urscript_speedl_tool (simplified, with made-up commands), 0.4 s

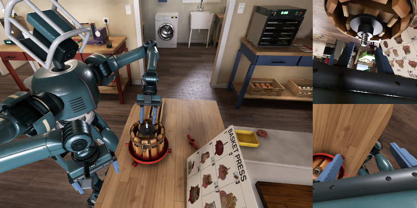R -196 500 261, 1 100 0, -83 1 -55, 106. L -51 503 531, -8 68 -73, 99 -1 -12, 46. Base. Camera 1504, -1 61 80, 100 2 0

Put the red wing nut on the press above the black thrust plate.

right: speedl(in_tool([0.000, 0.000, 0.000, 0.00, 0.00, 0.00]), a=5)
right: rq_move(10)
left: speedl(in_tool([0.016, 0.147, -0.038, -0.15, 0.39, -0.18]), a=5)
left: rq_move(120)
set_base([0.000, 0.000, 0.000])
